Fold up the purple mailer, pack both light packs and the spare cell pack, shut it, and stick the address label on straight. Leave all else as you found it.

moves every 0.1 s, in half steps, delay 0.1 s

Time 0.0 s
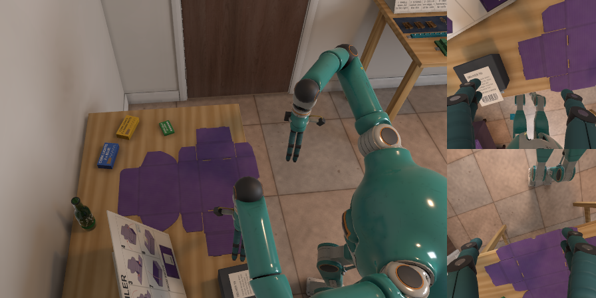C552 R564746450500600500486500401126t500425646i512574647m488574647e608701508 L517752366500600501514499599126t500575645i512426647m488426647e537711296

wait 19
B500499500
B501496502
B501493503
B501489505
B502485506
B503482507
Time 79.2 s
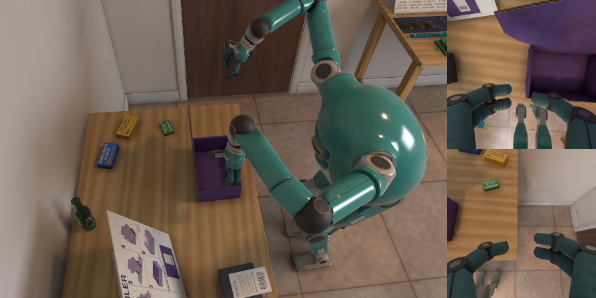C552 R507750545449586498484493598036t500473629i512526631m488525630e594698593 L507750414486599497484500599028t500523629i512478630m488478631e557702355

hold
hold
hold
L502500499
R502500499
hold
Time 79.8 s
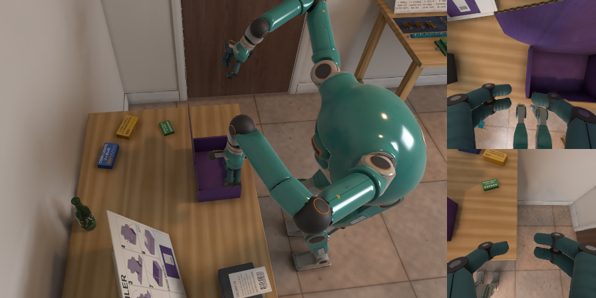C552 R506750545450586498484493598036t500473629i512526631m488525630e594698593 L507750414486599497484500599028t500523629i512478630m488478631e557702355

hold
L500500500
hold
B501499503
B505494512
B511488525
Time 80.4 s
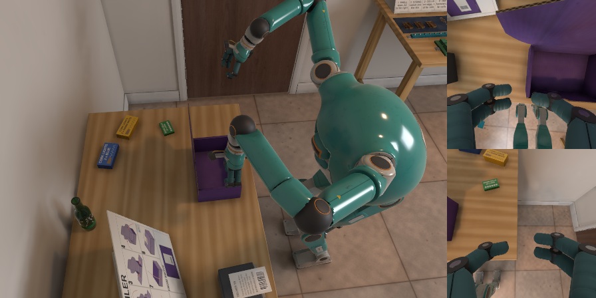C552 R506750544450586498483493598036t500473629i512526631m488525630e594698593 L507750413486599497483500599028t500523629i512478630m488478631e557702355

B516481537
B521476548
B525472557
R498502501 B528470564
B529469567
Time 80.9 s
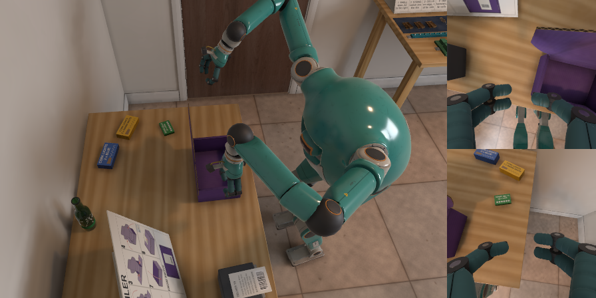C552 R482750532451586489467493594036t500473629i512526631m488525630e564698595 L505750403487599495467500594028t500523629i512478630m488478631e564702354

B530468569
B530468566
B528470562
B524474556
B520478548
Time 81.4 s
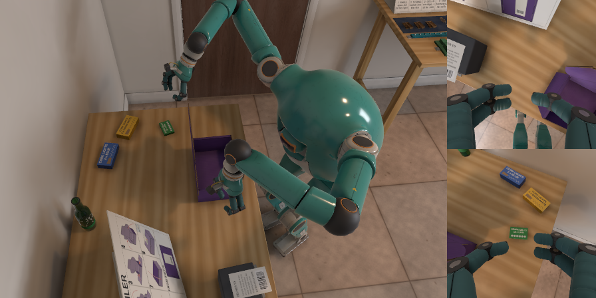C552 R448750504456587477443493582036t500473629i512526631m488525630e507698585 L505750386489599492443500582028t500523629i512478630m488478631e576702354

B516482538
B511488525
B505494512
hold
hold
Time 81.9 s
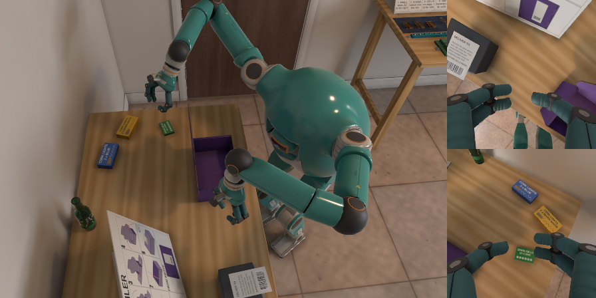C552 R440750493458587473436493577036t500473629i512526631m488525630e491698579 L506750381490599491436500577028t500523629i512478630m488478631e580702355

hold
hold
hold
hold
hold
Rt500497504i500503504m500504504
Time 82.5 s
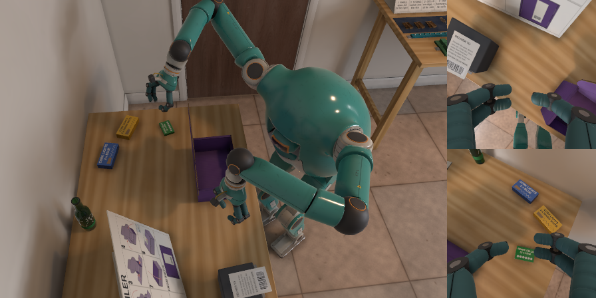C552 R440750494458586473437493577036t500473629i512526631m488525630e492698579 L507750381489599491436500577028t500523629i512478630m488478631e580702355

Rt500487512i500515512m500516512
Rt500471517i500533516m500533517
Rt500459512i500541512m500541512
Ri500529505m500528505
Rt500480499i500515500m500515500
